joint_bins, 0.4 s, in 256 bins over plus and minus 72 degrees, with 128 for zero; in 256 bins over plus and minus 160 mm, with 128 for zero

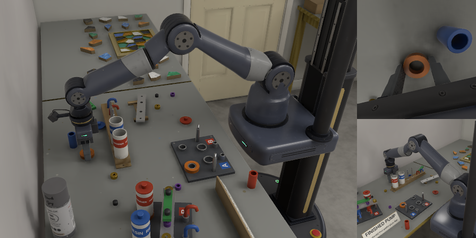R joints 1 68 43 0 69 -1, 690 -8 15, 0 0 -100, 0 -100 0, 45. Torso joints 420. Base. Camera 702 975 808, -25 -78 -57, -96 30 2

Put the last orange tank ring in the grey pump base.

128 125 128 128 130 128 89 128 128 128 128
